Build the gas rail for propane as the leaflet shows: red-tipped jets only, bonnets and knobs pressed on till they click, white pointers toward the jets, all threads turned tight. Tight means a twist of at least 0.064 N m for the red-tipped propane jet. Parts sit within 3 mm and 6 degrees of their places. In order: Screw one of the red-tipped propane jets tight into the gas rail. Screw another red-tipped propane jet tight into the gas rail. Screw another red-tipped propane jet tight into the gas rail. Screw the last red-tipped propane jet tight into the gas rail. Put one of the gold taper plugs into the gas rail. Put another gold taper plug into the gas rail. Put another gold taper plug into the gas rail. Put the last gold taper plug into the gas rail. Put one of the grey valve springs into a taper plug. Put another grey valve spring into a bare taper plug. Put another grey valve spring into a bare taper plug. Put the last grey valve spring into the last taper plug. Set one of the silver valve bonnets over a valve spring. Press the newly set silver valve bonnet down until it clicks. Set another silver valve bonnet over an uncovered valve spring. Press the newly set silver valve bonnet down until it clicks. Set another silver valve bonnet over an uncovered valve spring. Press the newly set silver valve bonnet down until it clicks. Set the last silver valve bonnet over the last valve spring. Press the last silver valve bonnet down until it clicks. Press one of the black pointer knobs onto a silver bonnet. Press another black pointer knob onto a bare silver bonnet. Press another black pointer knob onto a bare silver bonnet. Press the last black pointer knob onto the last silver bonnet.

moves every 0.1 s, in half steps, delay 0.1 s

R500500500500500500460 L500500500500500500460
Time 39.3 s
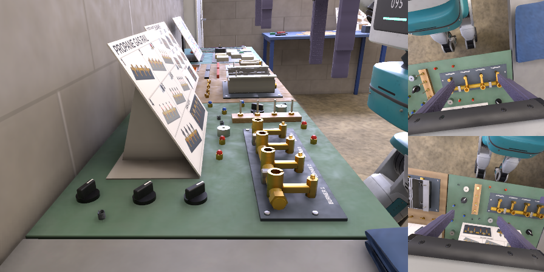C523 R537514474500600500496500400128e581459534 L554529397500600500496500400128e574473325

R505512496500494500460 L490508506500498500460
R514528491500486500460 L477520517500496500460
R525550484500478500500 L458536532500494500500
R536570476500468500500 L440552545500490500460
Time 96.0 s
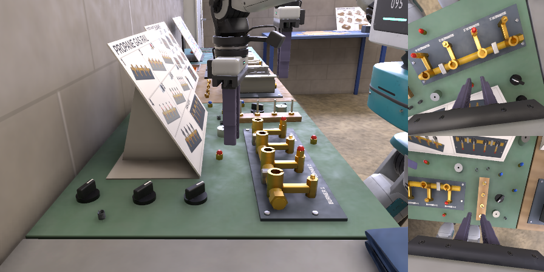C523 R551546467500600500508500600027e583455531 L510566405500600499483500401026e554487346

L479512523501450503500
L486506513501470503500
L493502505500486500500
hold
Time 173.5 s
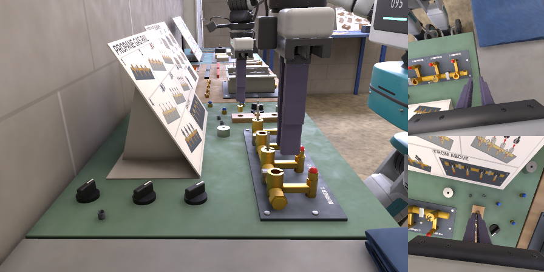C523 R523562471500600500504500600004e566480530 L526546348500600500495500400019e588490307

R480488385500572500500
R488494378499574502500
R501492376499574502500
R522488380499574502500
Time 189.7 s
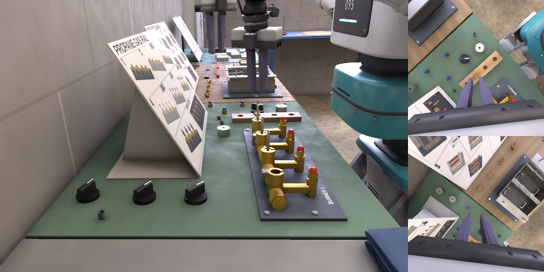C523 R508536521500600500588500547024e573475559 L536558474507599509582499443019e530477394

hold
hold
hold
L501520498
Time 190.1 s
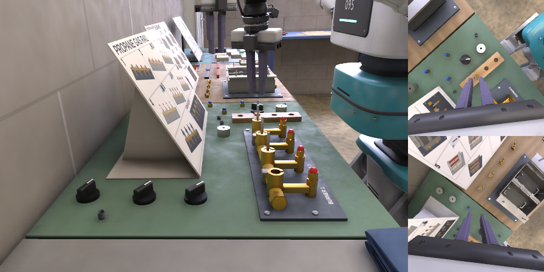C523 R508536521500600500588500547024e573475559 L535559475507599510583500444019e530477394

L501540498
L502544501500502500500
L500538500
L502526501e499506506
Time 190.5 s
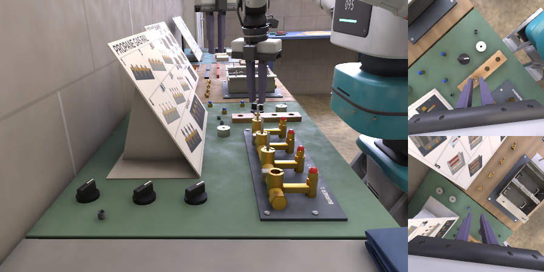C523 R508536521500600500588500547024e573475559 L536566474507599510582500443019e529480395

L500516500
hold
L500502500
L500500500500500500481
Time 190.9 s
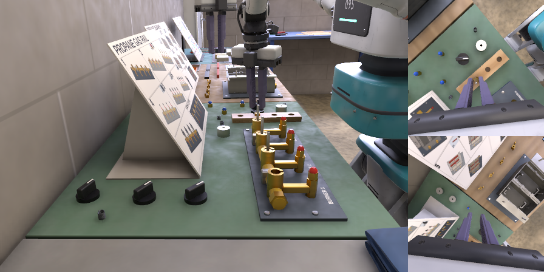C523 R508536521500600500588500547024e573474559 L536569474507599510582500443019e529481396

hold
hold
hold
hold
hold
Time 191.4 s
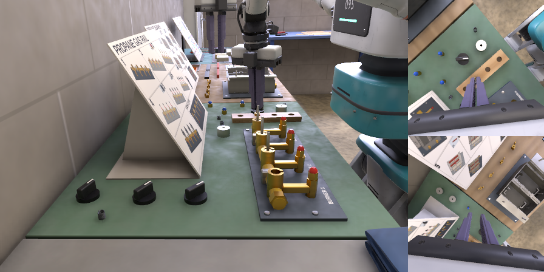C523 R508536521500600500588500547024e573474559 L536569474507599510582500443005e529481396

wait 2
L500478500500502500500
L499452497500510500500
L499424493500534500500
L501408482500560500500
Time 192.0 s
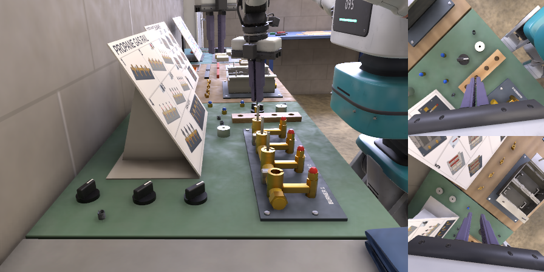C523 R508536521500600500588500547024e573474559 L536559474508599509574500433005e529478394

L497412451498574499500e500478462
L493428419498578499500e496484436
L492458396498580499500e491500416
L494484381498582499500e490512408
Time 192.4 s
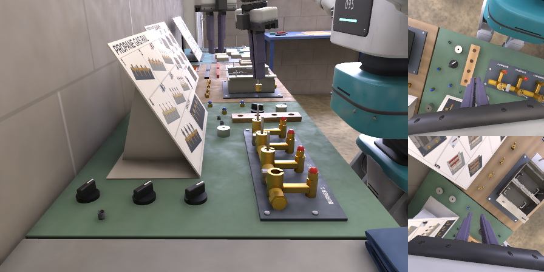C523 R508536521500600500588500547024e573474559 L534544461511599505532501405005e529475385

L493498378498582499500e494520406
L493502378498582499500e502520408
L494502376496582498500
L494502376496582500500
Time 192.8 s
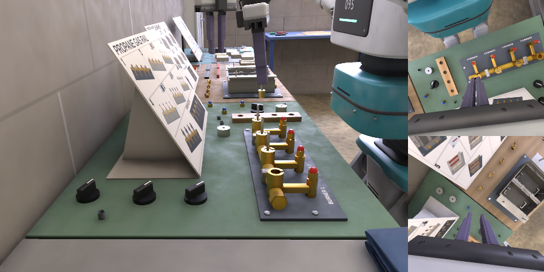C523 R508536521500600500588500547024e573474559 L532543434511599498470501405005e528478364

L494502376497582501500
L494502376498582499500
L492504375498582499500e543526403
L492504375496582500500e558506404
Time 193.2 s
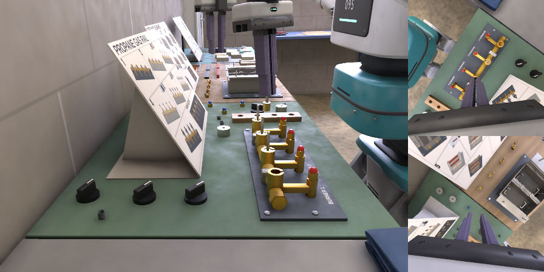C523 R508536521500600500588500547024e573475559 L530543407507599492420501441005e532485342

L493504378497582501500e571508406
L495506384498580499500e574528408
L494520397498572499500e570536424
L494532418497560501500
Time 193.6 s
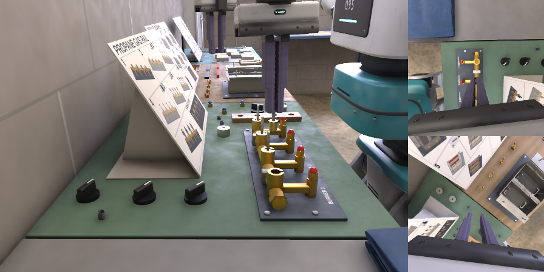C523 R508536521500600500588500547024e573475559 L528544381500599489400500498005e547489320

L500536450497544501500
L500530479498528499500
L498518495498512499500
L500506500500504500500
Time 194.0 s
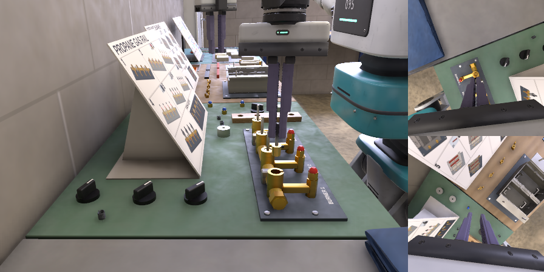C523 R508536521500600500588500547024e573474559 L527551372497599488404500526005e557495311

hold
hold
L500500500
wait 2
L500510491500498500500
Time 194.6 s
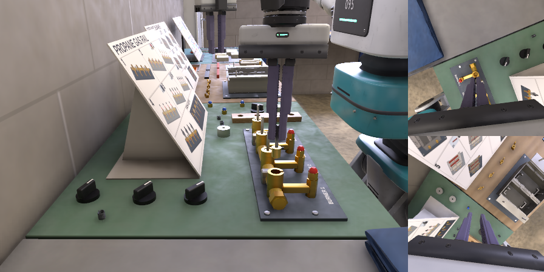C523 R508536521500600500588500547024e573474559 L528552372497599488404500527005e557496311

L499518486499496502500
L499520486
L498520492
L497518496
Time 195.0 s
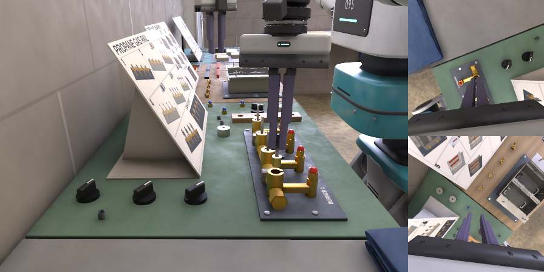C523 R508536521500600500588500547024e573474559 L527555369496599488403499526005e559497309

L499514497
L500512500
L500512500
L500514500
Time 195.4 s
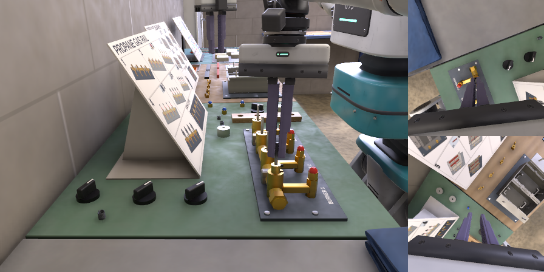C523 R508536521500600500588500547024e573474559 L527559369496599488403500526005e560499309

L500514500
L500514500
L500514500
L500510500
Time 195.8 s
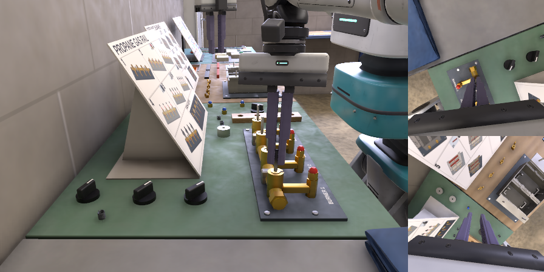C523 R508536521500600500588500547024e573474559 L527562369496599488403500526005e560500308

hold
hold
L500500500
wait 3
L500500500500500500510
hold
hold
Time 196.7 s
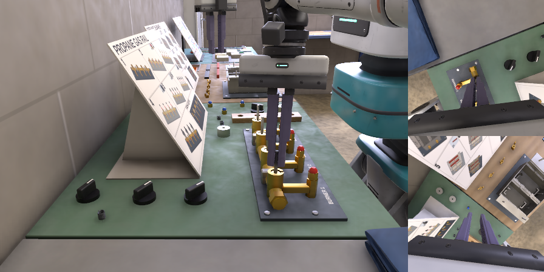C523 R508536521500600500588500547024e573474559 L527562369496599488403499526005e560500308

hold
R503506499500494500500 L500492500
R509520496504476502500 L500472500
R519538494506454506500 L488456498501500498500
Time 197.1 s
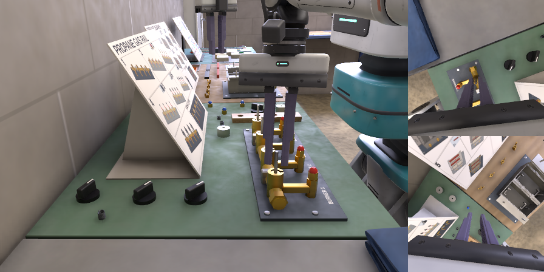C523 R508537521500600500586500551024e573475559 L527561369496599488403499526015e560500308

R525556491507430508500 L459448492
R532570488509414509500 L429454489503500499510
R537580486507406513500e537542529 L403474486504502500500
R543580484504400514500e551558536 L386490480504502500500
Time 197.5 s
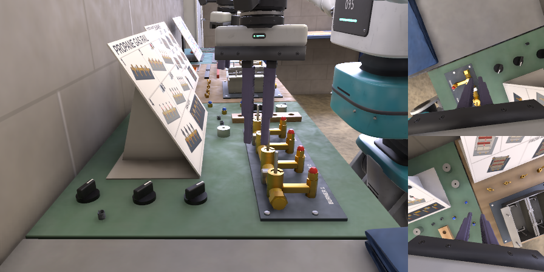C523 R516553518490599504537500593024e579483565 L512550367497600491404500526018e555497312

R551574482501398514500e563576539 L382498479503502499500
R561564480499398515500 L381500481503502499500
R570550479494398515500 L381502481504502502500
R579534476492398514500 L382502479504502502500e452492551
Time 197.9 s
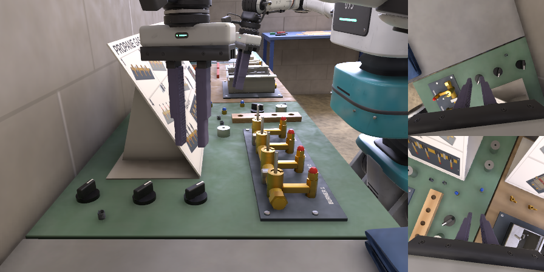C523 R527566514480598493469500595024e591496571 L489550363500600494404501527025e547497318

R584520475492400511500 L383504480504500502500
R584510475489404508500 L388512480504500502500
R583504477488406505500e570550488 L400536483503502504500
R581502476486406504500e548538487 L415556486503502504500
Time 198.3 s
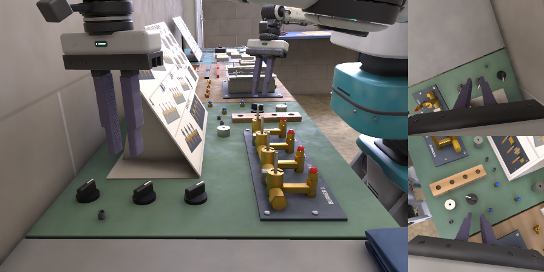C523 R545570509484595472412500548024e614512572 L465552360501600498404501528025e535496333

R576500477487414502500e527518492 L442574489
R566500483489426499500e505504498 L470580493501502503500
R548500487493444496500e493496505 L487564495
R530500491495464497500 L494540499501500503500
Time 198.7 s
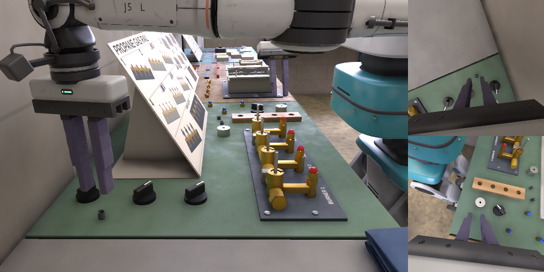C523 R560570504504591459401499489024e622518570 L455567358501600500404501529025e528502345

R515500497496484498500 L497520501
hold
R499500502501500498500
hold
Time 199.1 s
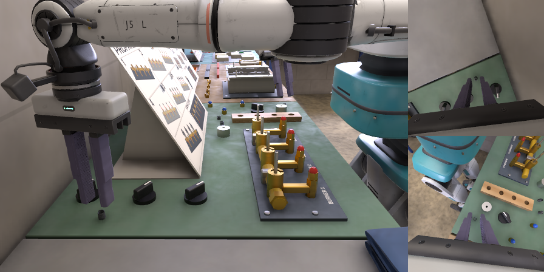C523 R563570503509590458402500478024e620517570 L454571358500600500404500529025e528505344

R500500500
hold
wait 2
R501520498
R503538499501498503500e507490499
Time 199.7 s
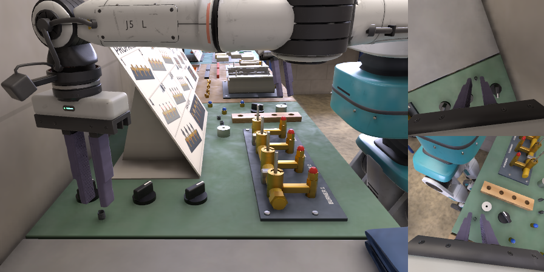C523 R563570503509591459402500478024e620517570 L454571358499600500404500529025e528505344

R504534500e507488499
R503520499500500500500e504490502
R500510500
hold
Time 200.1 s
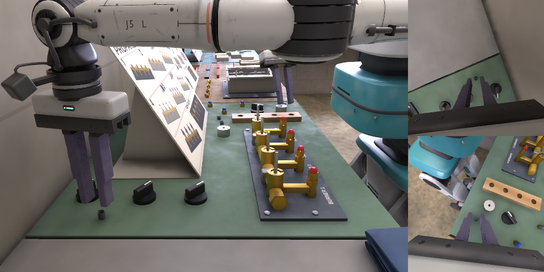C523 R564577503509591459403500477024e621515570 L454571358499600500404500529025e528505344

hold
R501500498500500500475
hold
hold
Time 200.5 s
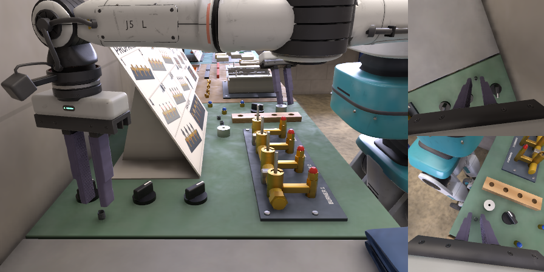C523 R564577503509591459403500477024e621514571 L454571358499600500404500529025e528505344

hold
hold
hold
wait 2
R500478500
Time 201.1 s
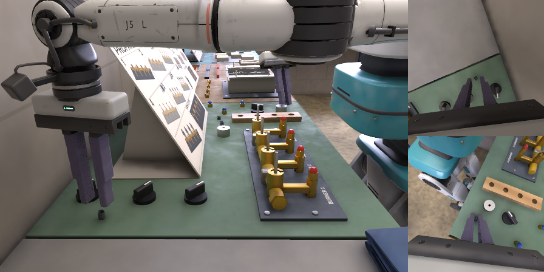C523 R564577503509591459403500477011e621514571 L454571358499600500404500529025e528505344

R499454497
R493432483
R486420463500498500500
R476430435
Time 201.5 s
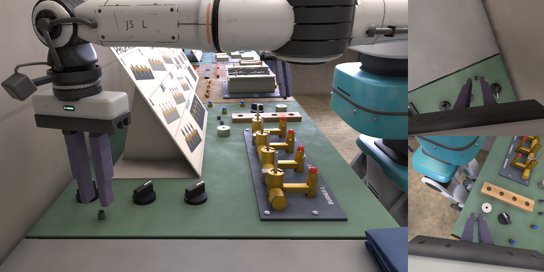C523 R563565500509591459403499478011e615511572 L454571358499600500404500529025e528505344

R465450409498498499500
R461468395
R459482391497498501500e362412465
R458488389e367414447
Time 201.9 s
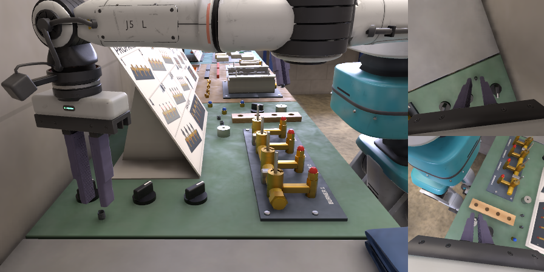C523 R556556484510591460403501476011e592498572 L454571358499600500404500529025e528505344

R458488389497500501500e376428431
R458488389e386444420
R458488389497498501500e398454411
R458488389e409462403
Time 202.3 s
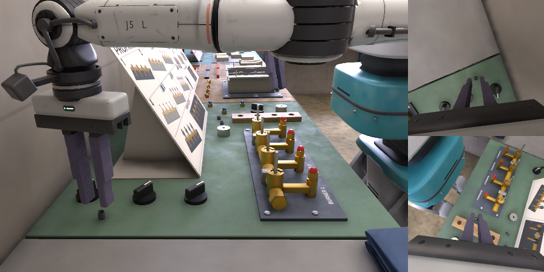C523 R546553460511591461403501475011e564481557 L454571358499600500404500529025e528505344

R458490389e422472401
R456490388497500501500e432480398
R457490390496498503500e443488399
R462490402e457494411
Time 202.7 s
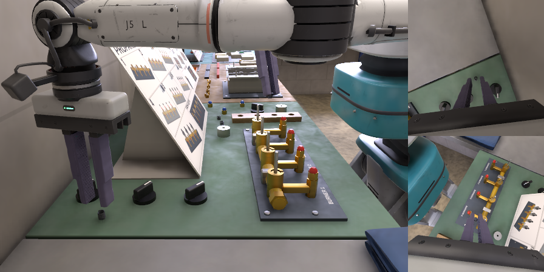C523 R537551435512591461404501474011e545474534 L454571358499600500404500529025e528505344

R468492419497500501500e468498424
R475494441
R484496462
R492500482
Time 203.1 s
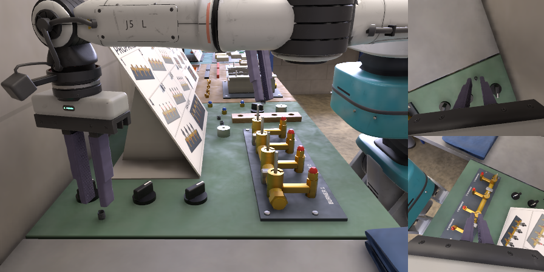C523 R530549418512591460404501473011e537473517 L454571358499600500404500529025e528505344

hold
hold
hold
hold
R501508494
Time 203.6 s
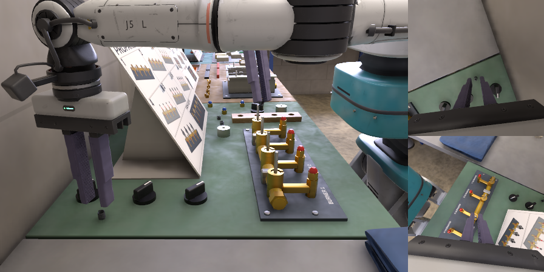C523 R529548415511591459404500473011e536474515 L454571358500600500404500529025e528505344

R502516488
R502520488
R500520491
R500518496
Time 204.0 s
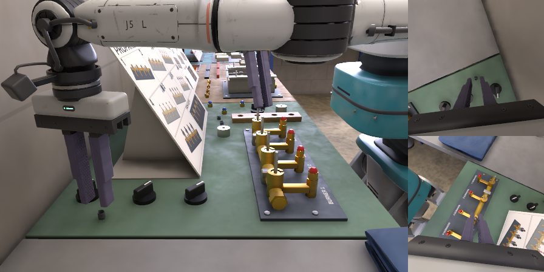C523 R529551414512591460404500473011e535475513 L454571358500600500404500529025e528505344

R501516498
R502514501
R500512500
R500516500
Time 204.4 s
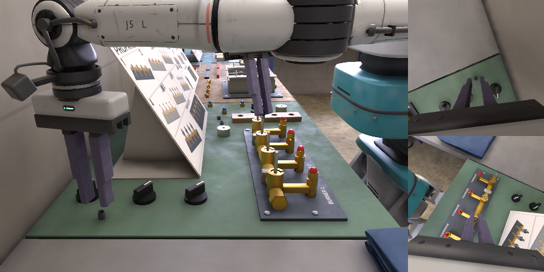C523 R529555413511591459404500473011e535476512 L454571358499600500404500529025e528505344

R500520500
R500524500
R500528500
R500526500
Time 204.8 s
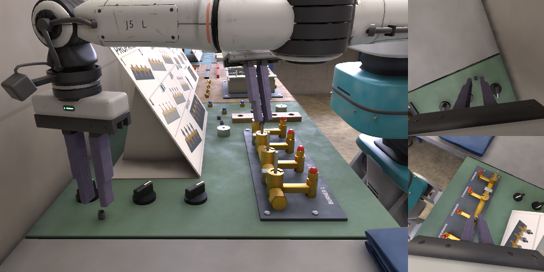C523 R529560413511591459404500473011e533479512 L454571358499600500404500529025e528505344

R500518500
R500512500
hold
R500502500
